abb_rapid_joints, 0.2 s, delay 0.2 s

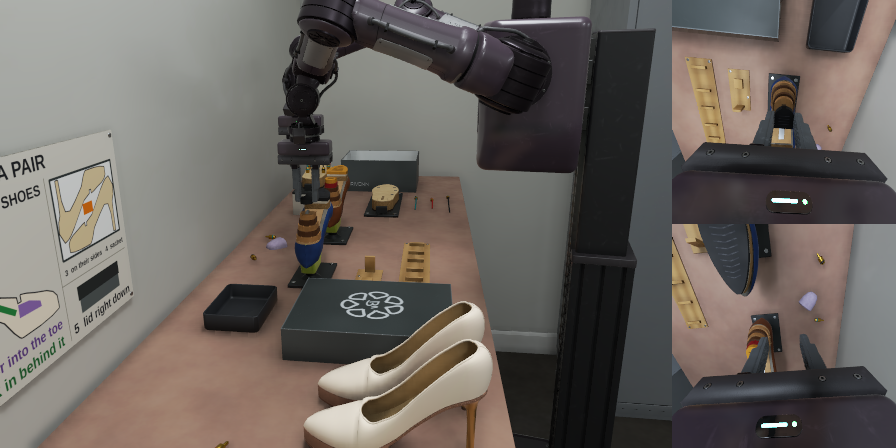R joints 117 14 -132 70 -66 36 -136, 601 -152 231, 0 0 -100, 99 17 0, 44. L joints 114 22 -116 97 -70 19 83, 493 88 205, 0 0 -100, 98 18 0, 27. Torso joints 763. Base. Camera 30 1198 507, 32 -90 -29, -94 -33 -2
T_ROB_R: MoveAbsJ [117.2,14.5,-131.8,70.4,-65.9,35.8,-136.0], vmax, fine, tool0;
T_ROB_R: g_MoveTo 44.3;
T_ROB_L: MoveAbsJ [113.6,22.3,-116.4,96.7,-70.4,19.2,82.9], vmax, fine, tool0;
T_ROB_L: g_MoveTo 26.7;
Set_torso [762.7];
Set_base [0.0,0.0,0.0];

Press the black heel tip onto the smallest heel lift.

T_ROB_L: MoveAbsJ [112.4,22.4,-116.7,96.8,-69.7,18.0,83.4], vmax, fine, tool0;
T_ROB_L: g_MoveTo 9.7;
Set_base [0.1,0.0,0.0];
